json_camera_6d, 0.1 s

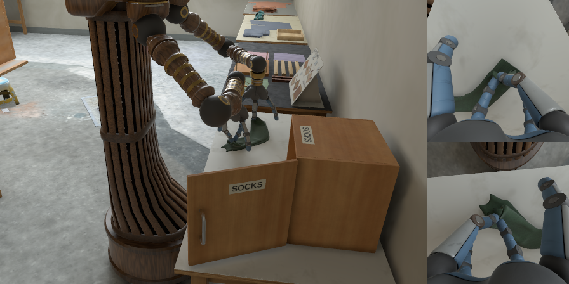R 94 -19 1782, -2 89 46, 84 -23 49, 0, tips 0 -10 180, 116 0 177, 0 8 180, -116 0 177. L 218 -137 2014, -2 89 46, 18 -45 87, 0, tips 0 9 180, 116 0 177, 1 -10 179, -116 0 177. Base. Camera 1655, 2 -89 -46
{"right": {"position": [0.094, -0.019, 1.782], "rotation": [-0.543, -0.395, 0.741, 0.840, -0.234, 0.490], "gripper": 0.000, "thumb": [0.000, -0.010, 0.180], "index": [0.116, 0.000, 0.177], "middle": [0.000, 0.008, 0.180], "ring": [-0.116, 0.000, 0.177]}, "left": {"position": [0.218, -0.137, 2.014], "rotation": [-0.984, -0.095, 0.148, 0.175, -0.451, 0.875], "gripper": 0.000, "thumb": [0.000, 0.009, 0.180], "index": [0.116, 0.000, 0.177], "middle": [0.001, -0.010, 0.179], "ring": [-0.116, 0.000, 0.177]}, "base": [0.000, 0.000, 0.000]}

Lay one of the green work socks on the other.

{"right": {"position": [0.093, -0.009, 1.788], "rotation": [-0.544, -0.397, 0.739, 0.839, -0.233, 0.492], "gripper": 0.000, "thumb": [0.000, 0.019, 0.160], "index": [0.116, 0.000, 0.177], "middle": [0.000, -0.030, 0.150], "ring": [-0.116, 0.000, 0.176]}, "left": {"position": [0.217, -0.128, 2.021], "rotation": [-0.984, -0.098, 0.147, 0.176, -0.453, 0.874], "gripper": 0.000, "thumb": [0.000, -0.018, 0.161], "index": [0.116, 0.000, 0.176], "middle": [0.000, 0.028, 0.150], "ring": [-0.116, 0.000, 0.176]}, "base": [0.000, 0.000, 0.000]}
